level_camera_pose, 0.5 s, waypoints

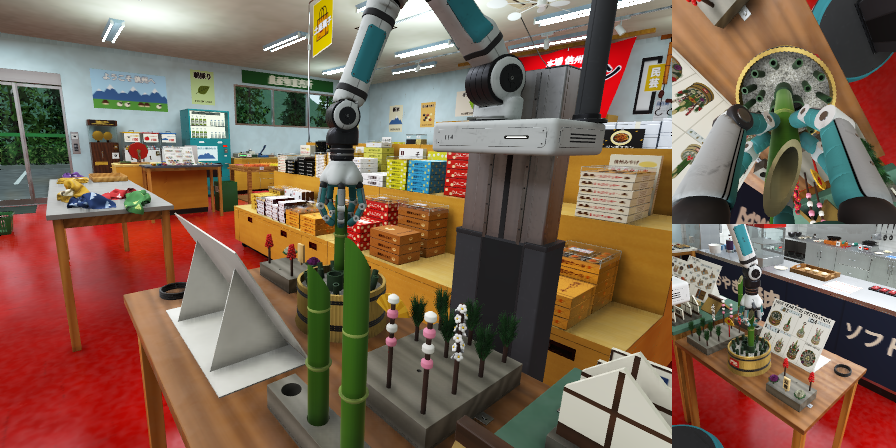R 15 191 908, 0 100 0, 58 0 -81, 31, tips 0 -21 146, 22 -7 146, 15 20 146, -15 20 147, -22 -7 146. Base. Camera 1190, 0 22 98, 100 -2 0
R504548477500600500558500419031t500500500i500500500m500500500r500500500l500500500 B500500500

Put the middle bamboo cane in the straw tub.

R504544477500600500558500419044t500491500i507498500m503505500r497504500l493498500
